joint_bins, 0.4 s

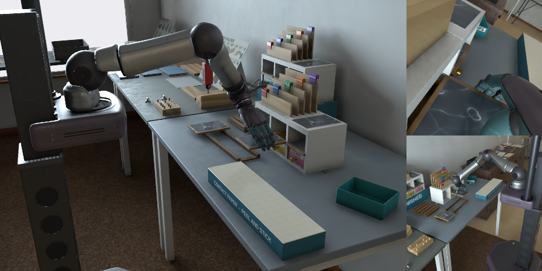R joints 18 78 53 79 79 -85 -24, 635 -4 67, 22 -5 -98, 0 -100 5, 96, tips 15 -19 120, 23 106 122, 4 105 122, -14 104 120, -28 113 96. Torso joints 716. Base. Camera -43 -1217 630, 33 87 -36, 93 -36 -3

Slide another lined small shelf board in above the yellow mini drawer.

125 130 128 120 129 129 123 251 128 128 128 128 128 128 128 128 128 128 128 128 128 128 128 128 128 128 128
